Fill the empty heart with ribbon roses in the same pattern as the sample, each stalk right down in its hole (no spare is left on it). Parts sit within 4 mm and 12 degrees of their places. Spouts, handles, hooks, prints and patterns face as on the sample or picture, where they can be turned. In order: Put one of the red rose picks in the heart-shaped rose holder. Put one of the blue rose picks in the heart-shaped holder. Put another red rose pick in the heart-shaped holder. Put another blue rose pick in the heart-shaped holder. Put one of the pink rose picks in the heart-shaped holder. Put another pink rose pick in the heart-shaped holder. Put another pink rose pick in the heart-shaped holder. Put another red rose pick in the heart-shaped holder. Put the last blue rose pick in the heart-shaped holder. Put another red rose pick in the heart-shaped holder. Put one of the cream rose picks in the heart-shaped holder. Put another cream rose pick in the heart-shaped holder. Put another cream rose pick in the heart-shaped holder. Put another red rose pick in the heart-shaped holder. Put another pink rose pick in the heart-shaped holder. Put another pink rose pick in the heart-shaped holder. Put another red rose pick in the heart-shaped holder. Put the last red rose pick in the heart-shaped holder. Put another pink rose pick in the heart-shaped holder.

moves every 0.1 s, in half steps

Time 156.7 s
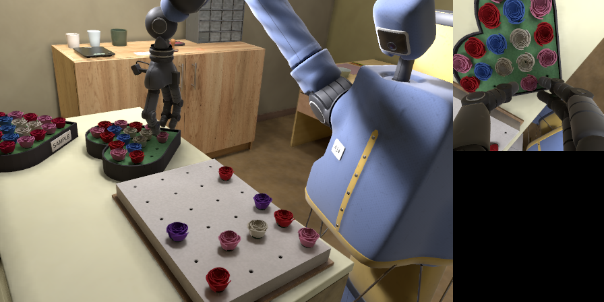C526 R465593480501600502539498592036t500470677i515528678m485529678e509485577

R549458453500510500500e514474470
R563472436501510498500e503480461
R571484429501510498500e496488458
R574494426500510500500e492492457
R575498425498510499500e490494455
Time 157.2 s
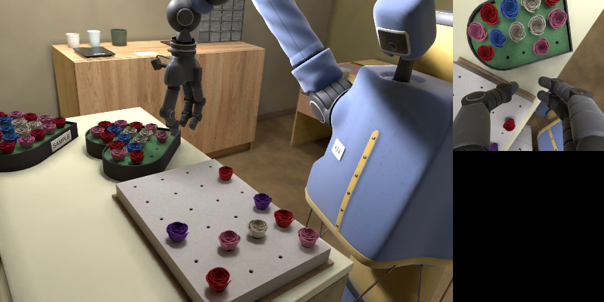C526 R481587463500600503547497588036t500470677i515528678m485529678e511479566

R575498425498510499500e488494451
R575500425498510499500e488496449
R575502425498510499500e488498446
R571506429498510499500e485500446
R566514435498508499500e482504449
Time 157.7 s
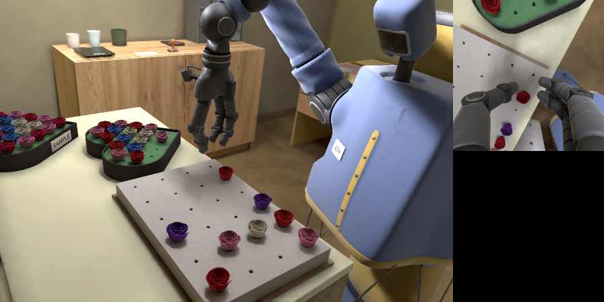C526 R500588443500600503556498583036t500470677i515528678m485529678e509476550

R552520450497508497500e480510458
R531522469498510499500
R517518483498508499500
hold
hold
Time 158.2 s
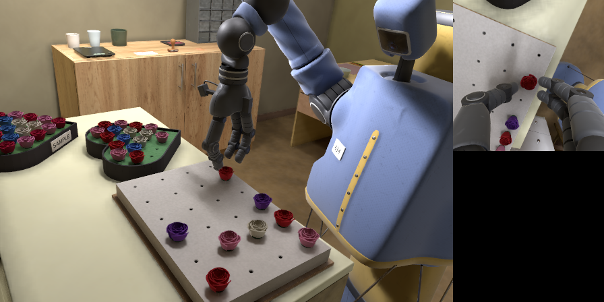C526 R508593435501600502561498579036t500470677i515528678m485529678e506478542

hold
hold
R503510500
R503524500
R503528500
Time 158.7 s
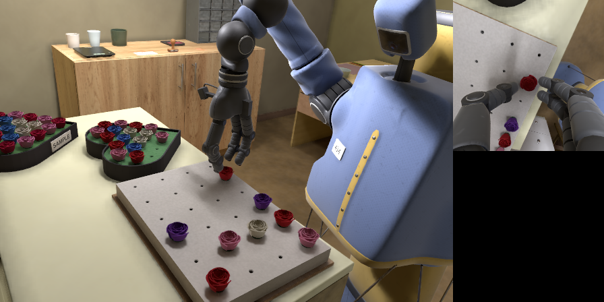C526 R508595436501600502561498579036t500470677i515528678m485529678e504479542

R503526500
R503518500
R501512498
R501506498
hold
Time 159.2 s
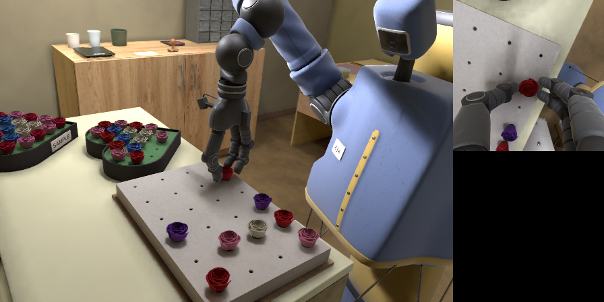C526 R508600436501600502561498579036t500470677i515528678m485529678e502481540

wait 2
Rt500506500i500496501m500494500
Ri500496501
Rt500506500i500495500m500494500
Rt500502499i500498499m500498499
Rt500505498i500496498m500496498
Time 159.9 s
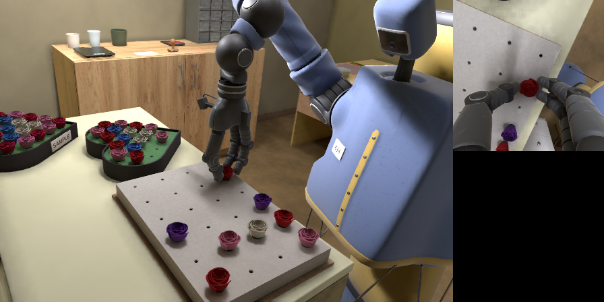C526 R508600436501600502561498579030t500473677i515526679m485526679e502481541

Rt500508497i500495498m500494498
Rt500510497i500494498m500492498
hold
R504492498t500507498i500495499m500493498
R504482498
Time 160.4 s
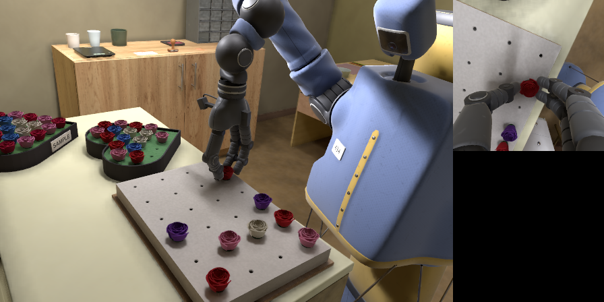C526 R508600436501600502561498579029t500474677i515525678m485525678e502481541

R501468498e514488511
R501454498e523482513
R496444507500504500500e525482523
R485438521500506500500e525482536
R470442540500508500500e525486552
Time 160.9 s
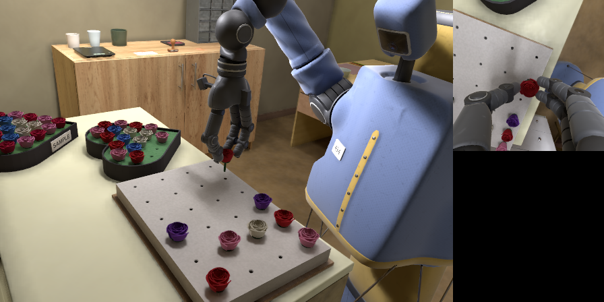C526 R507587438501600501563498578029t500474677i515525678m485525678e508476546

R456454560501508498500e522494562
R446470572501508498500t500508497i500494498e515504570
R442484577502508501500t500509497e509510567
R441494578502510501500e506512565
R441498578502510501500e506514562
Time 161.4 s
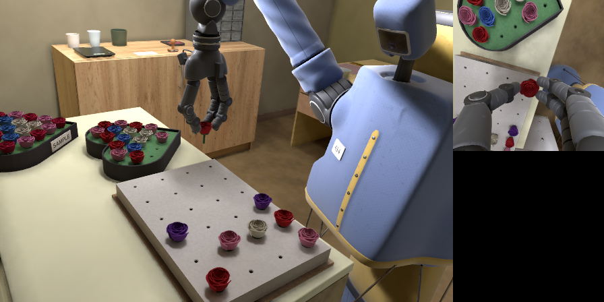C526 R492581457503600501569498572029t500474676i515525678m485525678e512477565

R441498578502508501500e508516559
R439498580503508503500e508516556
R439498580503508503500e508516553
R441500578503508503500e508516550
R443504575502510501500e506518546
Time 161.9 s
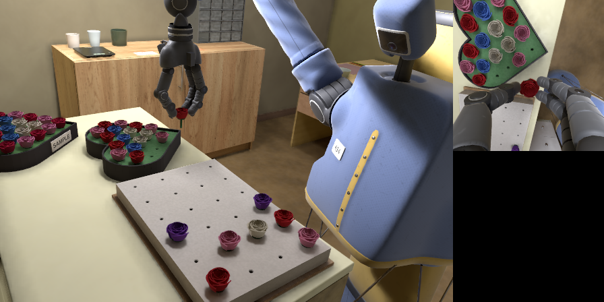C526 R475581479503600501574498567029t500474676i515525678m485525678e515482581

R450510567502510501500
R462516552503508503500
R475518534503508503500
R487514515502506501500
R496506505t500506498i500496499m500494498
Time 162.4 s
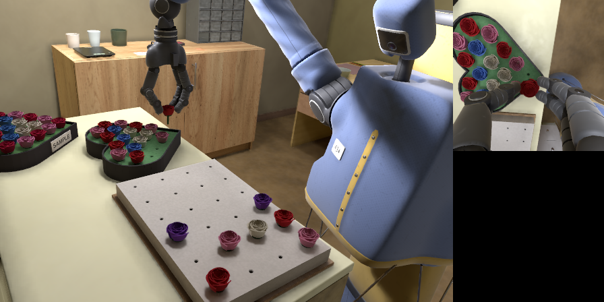C526 R466585492503600501579497561029t500474676i515525678m485525678e514487589

hold
hold
hold
hold
R500514500502502501500
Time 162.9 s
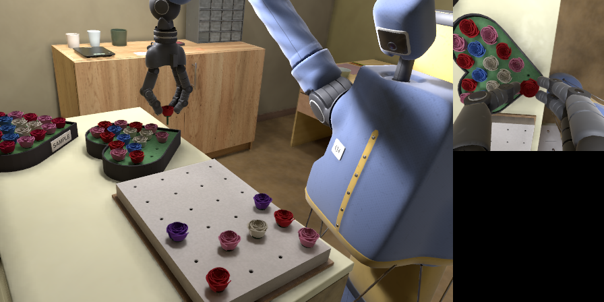C526 R466585492502600501579498561029t500474677i515525678m485525678e514487589

R499530502
R500534500e486516507
R503528500e489514507
R504522498e489514507
R503522497499500502500e488514508
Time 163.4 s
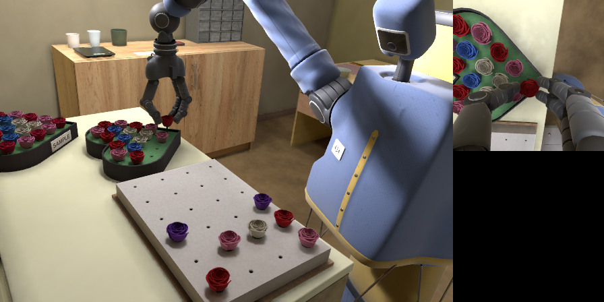C526 R465594492502600502580497560029t500474677i515525678m485525678e511490589

R501524498
R503526500
R501522498
R501514498
hold
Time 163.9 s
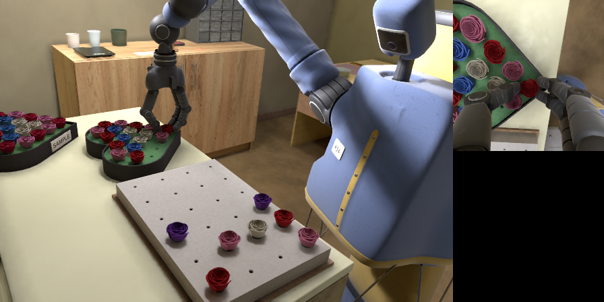C526 R465600492502600501580498560029t500474677i515525678m485525678e508493590

R503500500
hold
hold
Rt500505499i500497499m500496499
R501496498t500502500i500499500m500499500
Rt500499500i500501500m500501500
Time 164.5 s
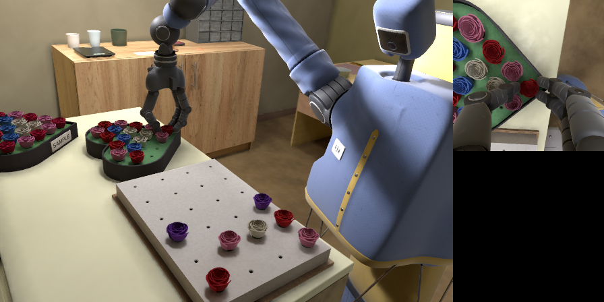C526 R465601492502600501580498560030t500473677i515525678m485525678e508493590

Rt500498500i500502500m500502500
Rt500497500i500503500m500503500
hold
hold
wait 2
R503488500
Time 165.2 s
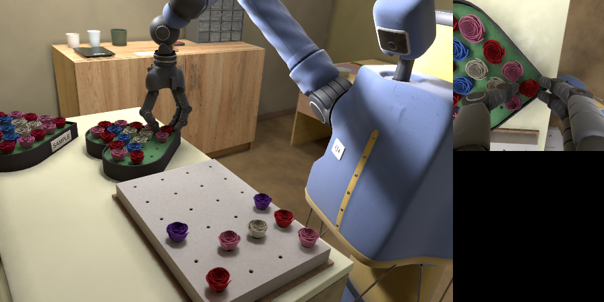C526 R465601492502600501580498560037t500470677i515528678m485529678e508493590

R503478500
R503466497
R505456494e516482493
R517448480500508500500e518474484
R532446461500514500500
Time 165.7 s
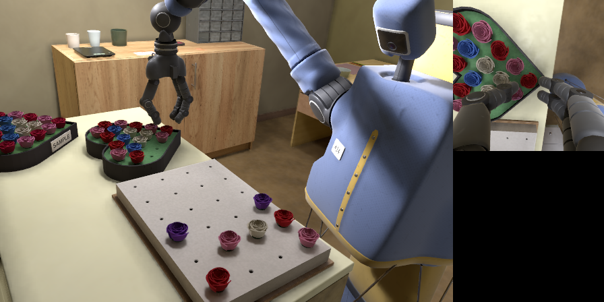C526 R466591491502600501581498558037t500470677i515528678m485529678e511489589

R545456439500518500500
R556472422500518500500
R564486416501518498500e489482444
R566494414498518499500e489486444
R566498414498518499500e483492445
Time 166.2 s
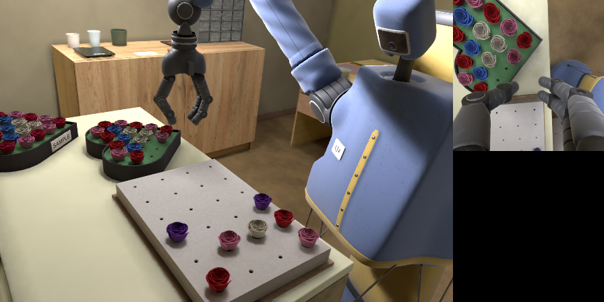C526 R481585471501600501590498543037t500470677i515528678m485529678e511482575

R566500414498518499500e480494442
R566500414498518499500e481494438
R567498413498518499500e483496436
R566500414498518499500e482496433
R566500414498518499500e484498432
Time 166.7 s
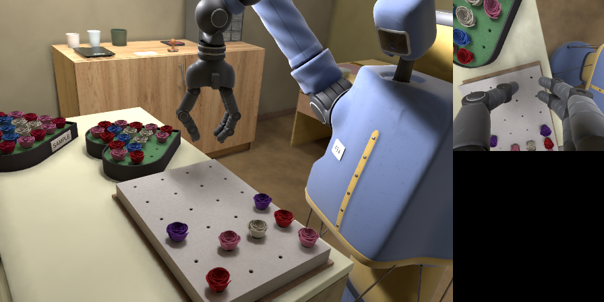C526 R498585447501600501596498527037t500470677i515529678m485529678e507479555

R566498414498518499500e486498429
R566500414498518499500e487500427
R564500413498518499500e490500424
R563500414498518499500e494500422
R564498416498518499500e495502421
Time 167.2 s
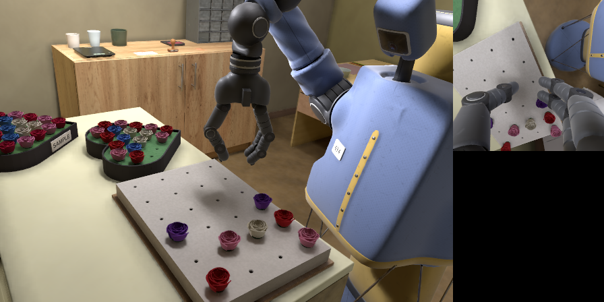C526 R515585424502600501599498510037t500470677i515529678m485529678e506477533

R566500414498518499500e497504419
R566502414498518499500e501506418
R564506416497518500500e503508417
R557516425497518500500e497514422
R548528436498518499500e492520431
